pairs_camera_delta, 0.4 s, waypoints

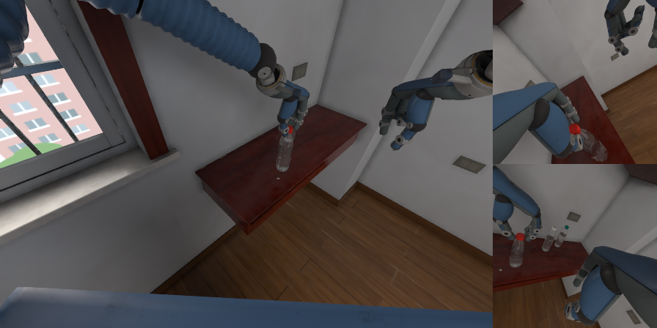R 452 -90 609, 0 73 69, 5 -68 73, 29, tips 27 37 198, 27 112 200, 11 70 120, -18 65 106. L 168 -141 755, 6 68 73, -68 56 -48, 34, tips 27 -46 197, 37 -106 200, 7 -106 199, -22 -108 194. Camera 1439, 0 -73 -69

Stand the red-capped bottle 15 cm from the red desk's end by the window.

R: position x=+0 y=+0 z=+0 grip=-1 thumb thumb_x=+0 thumb_y=+0 thumb_z=+0 index index_x=+0 index_y=+1 index_z=+0 middle middle_x=+0 middle_y=+0 middle_z=+0 ring ring_x=+0 ring_y=+0 ring_z=+0 | L: position x=+0 y=+0 z=+0 rotation rx=+0.1 ry=-0.1 rz=+0.0 grip=-7 thumb thumb_x=+0 thumb_y=-2 thumb_z=+1 index index_x=+0 index_y=+5 index_z=+0 middle middle_x=+0 middle_y=+5 middle_z=+0 ring ring_x=+0 ring_y=+6 ring_z=+0
